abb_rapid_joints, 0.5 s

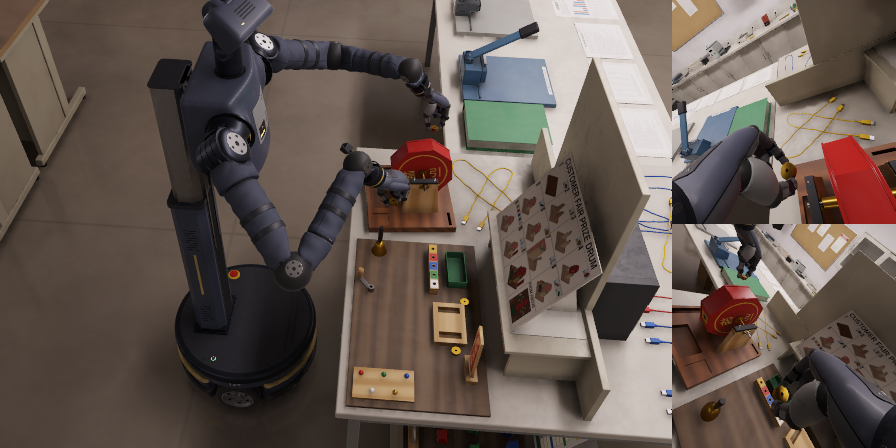R joints 46 43 -46 125 46 -79 29, 497 -115 277, 11 3 -99, 84 53 10, 8, tips 15 32 125, 15 65 126, 7 45 63, -10 43 56, -22 42 51. L joints 56 45 -50 95 42 -83 61, 624 269 246, -3 -15 -99, -92 -37 8, 10, tips 15 -29 124, 15 -64 125, 6 -44 65, -10 -42 58, -21 -41 53. Torso joints 757. Base. Camera 425 -1412 1535, -4 69 -73, 100 8 2
T_ROB_R: MoveAbsJ [46.2,42.6,-45.6,125.3,45.6,-79.4,29.4], vmax, fine, tool0;
T_ROB_R: g_MoveTo 8.3;
T_ROB_R: Set_thumb [15.0,31.6,124.6];
T_ROB_R: Set_index [15.0,64.9,125.7];
T_ROB_R: Set_middle [6.7,44.9,62.6];
T_ROB_R: Set_ring [-10.4,43.2,55.6];
T_ROB_R: Set_little [-21.9,41.9,50.9];
T_ROB_L: MoveAbsJ [55.8,44.7,-49.8,95.0,42.0,-83.4,61.4], vmax, fine, tool0;
T_ROB_L: g_MoveTo 10.0;
T_ROB_L: Set_thumb [15.1,-29.0,124.4];
T_ROB_L: Set_index [15.3,-63.9,125.3];
T_ROB_L: Set_middle [6.0,-44.1,64.8];
T_ROB_L: Set_ring [-9.9,-42.1,58.0];
T_ROB_L: Set_little [-21.2,-41.1,52.6];
Set_torso [757.2];
Set_base [0.0,0.0,0.0];

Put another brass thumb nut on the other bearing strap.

T_ROB_R: MoveAbsJ [49.5,32.8,-52.5,112.2,51.9,-68.3,7.4], vmax, fine, tool0;
T_ROB_R: g_MoveTo 0.0;
T_ROB_R: Set_thumb [16.3,42.5,121.6];
T_ROB_R: Set_index [17.2,54.3,122.9];
T_ROB_R: Set_middle [6.6,45.1,63.4];
T_ROB_R: Set_ring [-10.2,42.7,55.7];
T_ROB_R: Set_little [-21.4,41.5,51.4];
T_ROB_L: MoveAbsJ [53.1,40.7,-51.3,94.2,35.2,-91.3,82.5], vmax, fine, tool0;
T_ROB_L: g_MoveTo 0.0;
T_ROB_L: Set_thumb [16.1,-35.9,122.9];
T_ROB_L: Set_index [16.1,-57.1,124.0];
T_ROB_L: Set_middle [5.9,-44.3,64.9];
T_ROB_L: Set_ring [-10.0,-42.2,57.6];
T_ROB_L: Set_little [-20.8,-41.2,52.7];
Set_torso [756.2];
